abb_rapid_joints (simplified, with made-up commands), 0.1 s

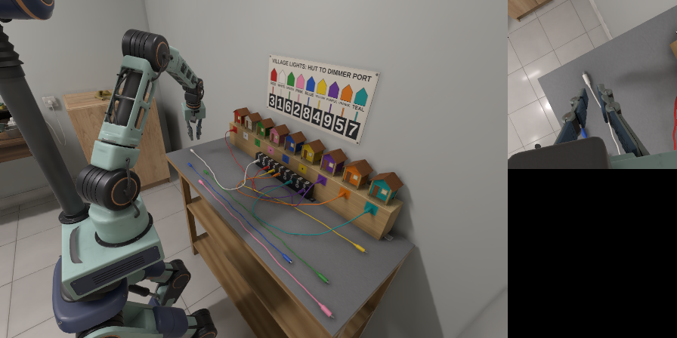R joints -31 32 16 91 4 43 -39, 431 453 109, 6 33 -94, 99 -16 0, 21. Torso joints 281. Base. Camera 51 -600 598, 49 69 -53, 82 -57 2
MoveAbsJ [-31.3,31.5,16.4,91.0,4.1,42.8,-39.4], v10, fine, tool0;
g_MoveTo 20.8;
Set_torso [280.8];
Set_base [0.0,0.0,0.0];

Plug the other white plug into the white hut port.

MoveAbsJ [-32.0,37.0,18.8,86.9,2.7,43.2,-44.9], v300, fine, tool0;
